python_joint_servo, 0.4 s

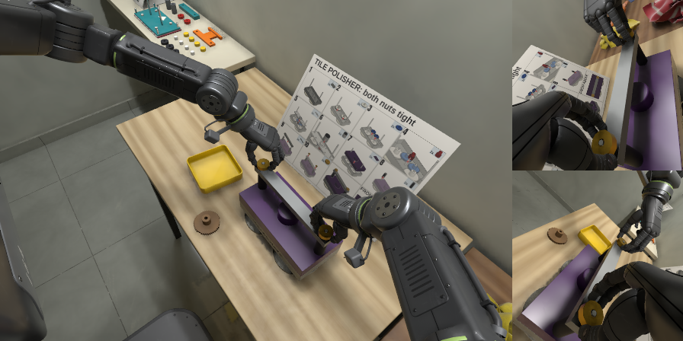R joints 57 36 -85 78 100 -47 -62, 498 -97 170, 0 0 -100, 2 100 0, 27, tips 12 19 104, 21 59 105, 5 59 106, -8 36 48, -19 35 43. L joints 49 43 -80 93 57 -36 3, 505 115 170, 0 0 -100, -64 77 0, 27, tips 13 -19 105, 20 -58 105, 6 -59 106, -8 -36 47, -19 -35 43. Torso joints 941. Base. Camera 213 -239 724, 38 49 -79, 80 -60 0
right.servo_j([0.992, 0.626, -1.486, 1.358, 1.750, -0.822, -1.089])
right.gripper.move(0.027)
right.move_thumb(0.012, 0.019, 0.104)
right.move_index(0.021, 0.059, 0.105)
right.move_middle(0.005, 0.059, 0.106)
right.move_ring(-0.008, 0.036, 0.048)
right.move_little(-0.019, 0.035, 0.043)
left.servo_j([0.862, 0.747, -1.403, 1.615, 0.994, -0.628, 0.054])
left.gripper.move(0.027)
left.move_thumb(0.013, -0.019, 0.105)
left.move_index(0.020, -0.058, 0.105)
left.move_middle(0.006, -0.059, 0.106)
left.move_ring(-0.008, -0.036, 0.047)
left.move_little(-0.019, -0.035, 0.043)
torso.move(0.941)
base.move(0.000, 0.000, 0.000)

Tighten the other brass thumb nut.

right.servo_j([0.992, 0.624, -1.485, 1.354, 1.753, -0.824, -1.090])
right.gripper.move(0.037)
right.move_thumb(0.012, 0.014, 0.104)
right.move_index(0.021, 0.064, 0.105)
right.move_middle(0.005, 0.064, 0.106)
right.move_ring(-0.008, 0.033, 0.051)
right.move_little(-0.019, 0.034, 0.045)
left.servo_j([0.614, 0.634, -1.154, 1.753, 0.277, -1.075, 0.986])
left.gripper.move(0.037)
left.move_thumb(0.013, -0.014, 0.105)
left.move_index(0.020, -0.063, 0.105)
left.move_middle(0.006, -0.065, 0.106)
left.move_ring(-0.008, -0.034, 0.052)
left.move_little(-0.019, -0.034, 0.045)
